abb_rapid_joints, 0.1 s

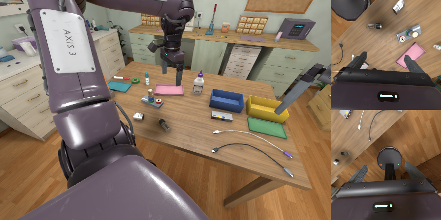R joints 158 4 -115 87 -76 70 165, 388 18 372, -3 4 -100, 3 -100 -4, 110. L joints -9 140 -1 95 -70 47 101, 425 473 241, 0 0 -100, 11 99 0, 110. Torso joints 612. Camera 100 68 545, 41 57 -71, 81 -59 0
T_ROB_R: MoveAbsJ [157.8,4.3,-115.2,87.4,-76.4,69.8,165.0], vmax, fine, tool0;
T_ROB_R: g_MoveTo 110.0;
T_ROB_L: MoveAbsJ [-8.9,139.6,-1.0,95.2,-69.9,47.3,101.3], vmax, fine, tool0;
T_ROB_L: g_MoveTo 110.0;
Set_torso [611.5];

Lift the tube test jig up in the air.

T_ROB_R: MoveAbsJ [149.5,4.6,-115.3,82.0,-69.4,67.9,164.7], vmax, fine, tool0;
T_ROB_R: g_MoveTo 70.0;
T_ROB_L: MoveAbsJ [-9.6,136.0,-5.0,94.5,-67.0,43.3,83.4], vmax, fine, tool0;
T_ROB_L: g_MoveTo 80.0;
